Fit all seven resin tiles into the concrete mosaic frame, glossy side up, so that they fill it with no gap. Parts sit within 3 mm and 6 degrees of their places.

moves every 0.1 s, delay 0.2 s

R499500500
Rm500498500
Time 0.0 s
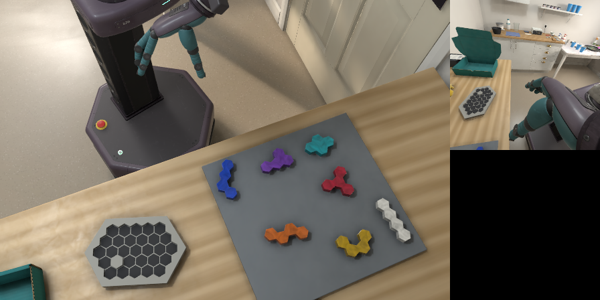C565 R474681373493588453400495505096t515488623i521606624m504606625r487607622l472604602e443596443

Ri498500500m500481499r500489501l500498501
R498499501i496500500m500456485r500458494l502476507
Ri495500500m502445462r502437467l506446496
Rm502458456r503449447l507439468
Ri498500500m502482469r502476456l504462454
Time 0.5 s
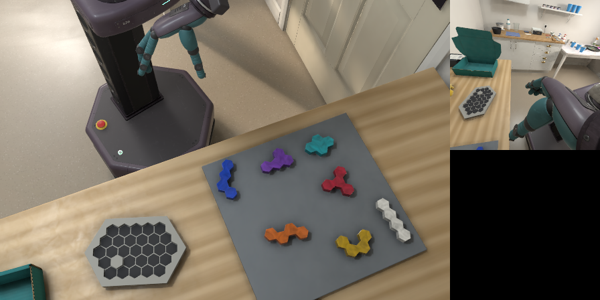C565 R474681373493588453400495505086t515488623i518605624m504573618r487578620l473590608e443596443

Rr501496479l502488463
Rm500499494l500500483
Rt500501500i500499500m500500495r500501495l501500494
R500502500500497500500t500511501i500489501
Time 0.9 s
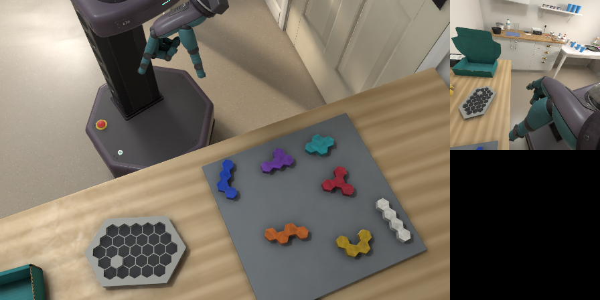C565 R474681373493588453400495505072t515488623i516605624m506544579r490539570l478539563e443596443

R503507501500493500500t500514501i500488501
R506513502500487499500t500507502i500493502
R508519503499482499500t500518501i500483501m500500498r500500498l500501498
R509522504499478499500t500506500i500493500m500500499r500500499l500501500
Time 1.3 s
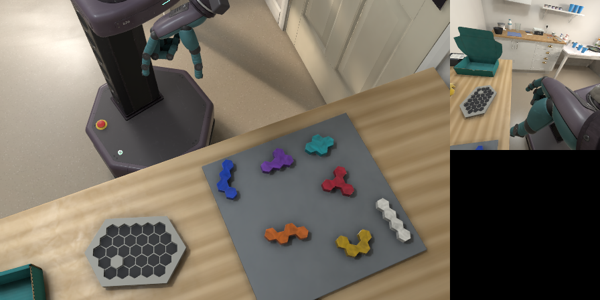C565 R475682373495588453400495500055t515499624i516594625m506544574r490540566l479539559e443595444

R510524504499476499500t501519499i501482499m500500498r500500498l500501499
R511523504500476499500t502528495i502473495m500500497r500500497l500500498
R511524504500476499500t499495499i499506499m500500501r500500501l500499501
R511524503500477499500t499485500l500500501
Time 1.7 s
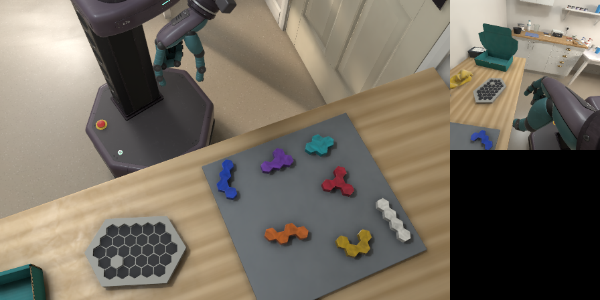C565 R479690374509587452404495474032t516514625i516579626m506544573r490540565l479540558e441595446

R511524503500476499500r500500502l500500502
R511523503499476499500i500507500r500500501
R511523503499476499500
R511523502500478499500
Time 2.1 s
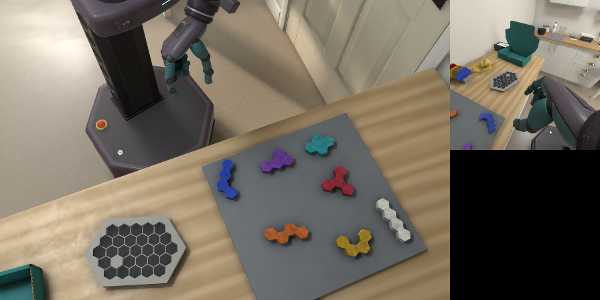C565 R484699375523587457415496447045t515506625i515588625m506544574r490540566l478539559e441595447

R510522502500479499500
R508518502500482499500
R506514502500486499500
R503508501500491499500
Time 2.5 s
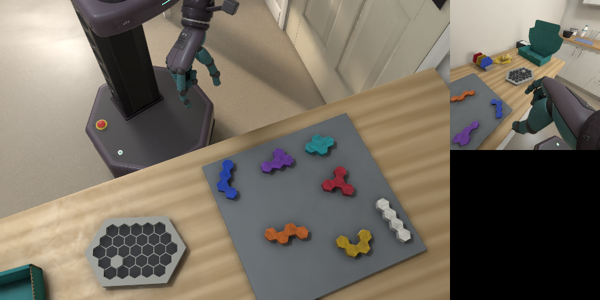C565 R489707376534587464432496426047t515504624i515589625m506544574r490540566l478539559e442595445

R501504501
hold
hold
hold
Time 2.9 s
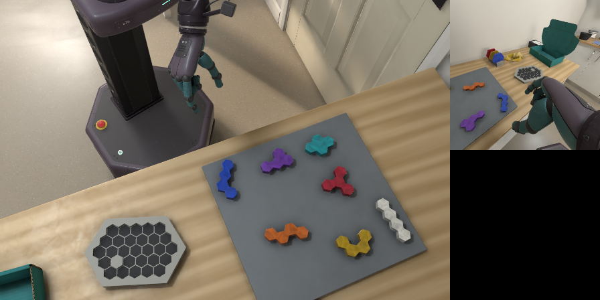C565 R490710376538587468440497420047t515504624i515589625m506544574r490540566l478539559e443595444

hold
hold
R498499500
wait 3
B501501500
B507505500
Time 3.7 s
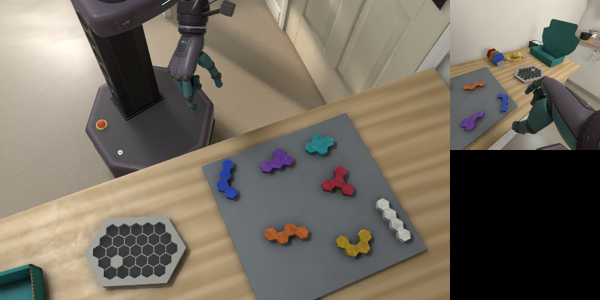C565 R490710376539587468440497420047t515504624i515589625m506544574r490540566l478539559e443595444

B517513500
B529523500
B539531500
B545536500
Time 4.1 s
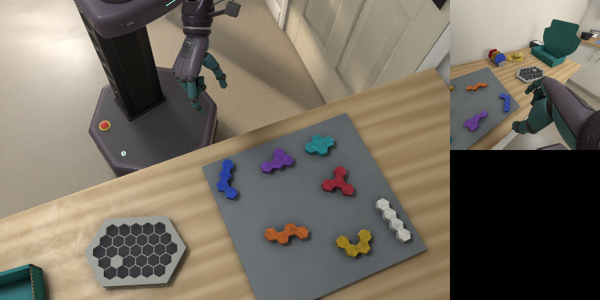C565 R497709374539586468440497420047t515504624i515589625m506544574r490540566l478539559e450595442

B548538500
B548538500
B545535501
B538530501
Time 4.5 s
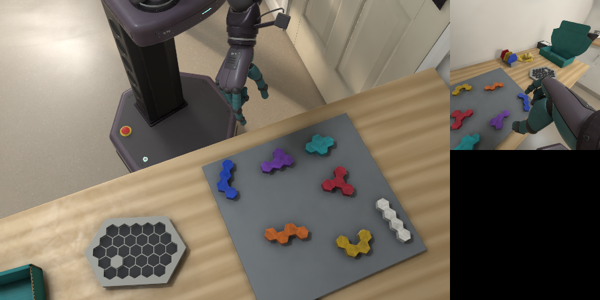C565 R522710367538587468440497420047t515504624i515589625m506544574r490540566l478539559e475595435

B529523500
B518514500
B507506500
hold
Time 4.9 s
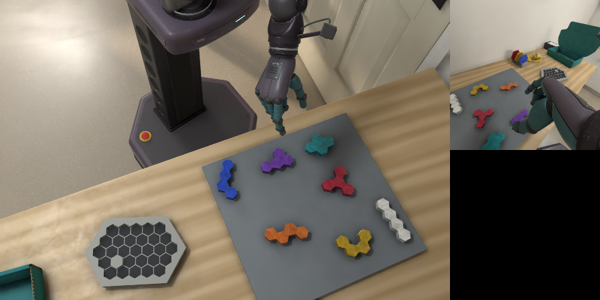C565 R539710363538587468441497420047t515504624i515589625m506544574r490540566l478539559e490595430

hold
hold
hold
hold
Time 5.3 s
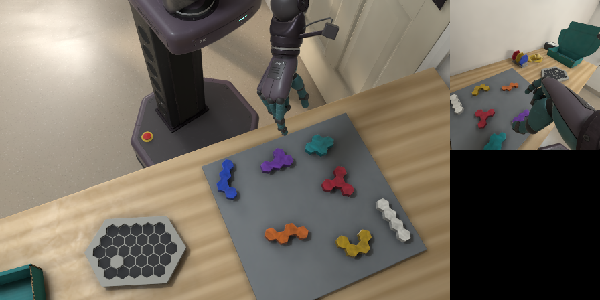C565 R538710363539587468441497420047t515504624i515589625m506544574r490540566l478539559e491595430

hold
R499500500500499500500
R501505500500496500500
R504511500500491500500
R507519500500485499500
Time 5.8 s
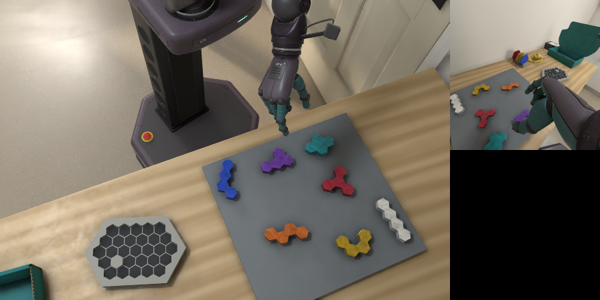C565 R539710363539587468441497419047t515504624i515589625m506544574r490540566l478539559e491595430

R509524501500480499500
R510528501501477499500
R511529502501476499500
R512530502501476499500
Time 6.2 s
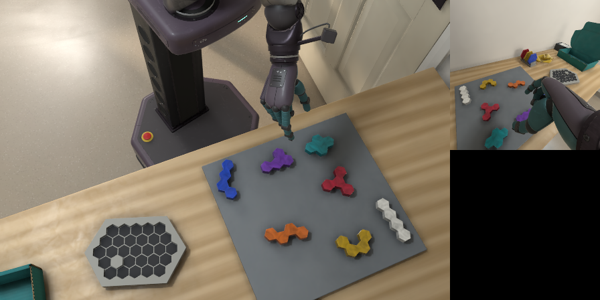C565 R542717363544586476457497410047t515504624i515589625m506544574r490540566l478539559e495597423

R512530502501477499500
R513529502501477498500
R513528501500476498500
R513528501500476498500
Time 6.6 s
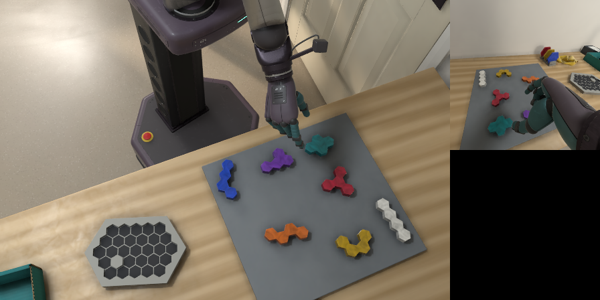C565 R547727364549587491485499401047t515504624i515589625m506544574r490540566l478539559e498603409

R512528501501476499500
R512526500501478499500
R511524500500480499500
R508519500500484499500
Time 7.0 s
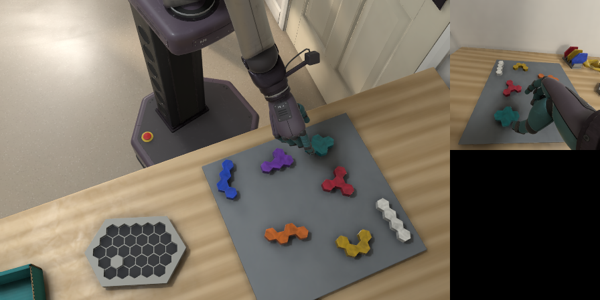C565 R552738365551586507513500401047t515504624i515589625m506544574r490540566l478539559e495612392

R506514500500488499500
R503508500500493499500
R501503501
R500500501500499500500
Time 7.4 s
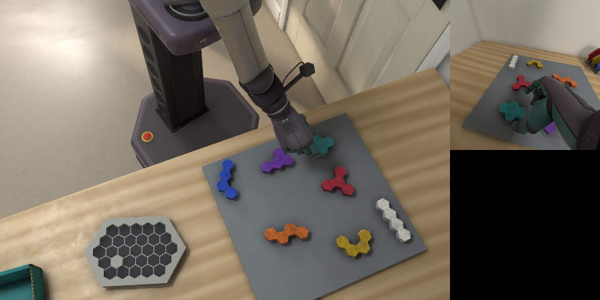C565 R555744365549586517532500405047t515504624i515589625m506544574r490540566l478539559e491619384

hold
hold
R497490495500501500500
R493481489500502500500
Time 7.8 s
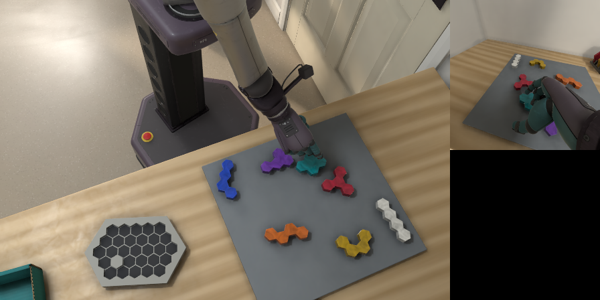C565 R555745365549585518534500406047t515504624i515589625m506544574r490540566l478539559e491619383

R488471478500505500500
R483471472500506500500
R484490472500506500500
R487513478500505500500
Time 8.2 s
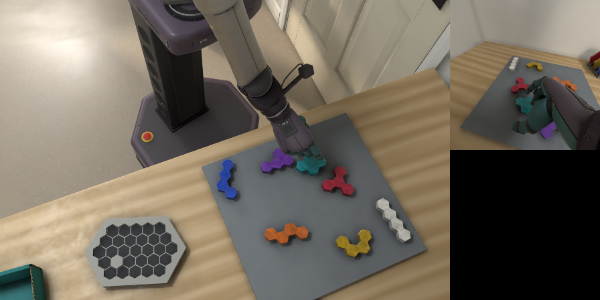C565 R553738360549585516530500405047t515504624i515589625m506544574r490540566l478539559e485613389

R493527487
R496526494
R498516499
R499507501
